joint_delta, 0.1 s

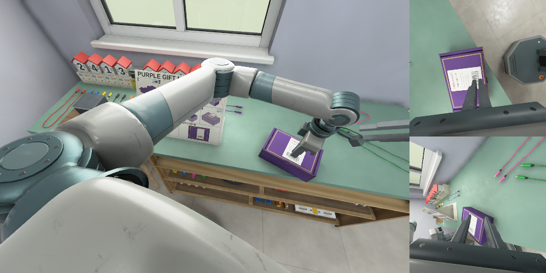R joints 75 48 -75 64 126 -77 10, 717 -289 990, 1 74 -67, -1 -67 -74, 40. L joints 79 3 -88 90 74 -91 -6, 565 -111 908, 8 0 -100, -99 6 -8, 6. Torso joints 736. Base. Head 31 54. Camera 119 35 1451, 49 31 -82, 52 -85 0

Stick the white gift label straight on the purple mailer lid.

R500500500501500501501500 L525558526561532472498510 B500500500
